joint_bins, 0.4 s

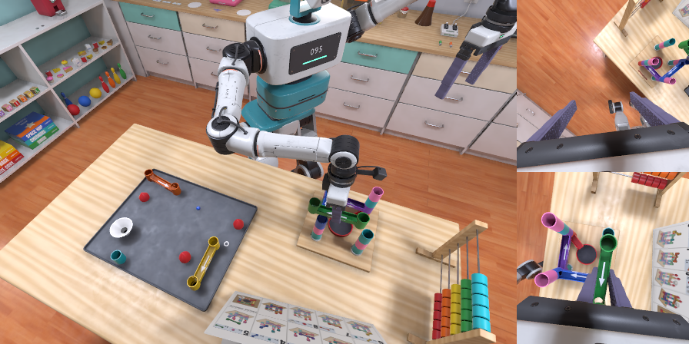R joints 83 37 -77 82 -98 89 6, 567 -196 198, 12 9 -99, 62 -79 0, 25. L joints 137 32 -122 74 -52 99 -147, 496 245 439, 0 0 -100, 0 -100 0, 128. Torso joints 342. Base. Camera 796 -585 899, -54 30 -78, 50 87 -2

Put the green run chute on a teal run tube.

127 112 126 105 124 123 121 1 128 128 128 128 128 128 128 255 128 128 128 128
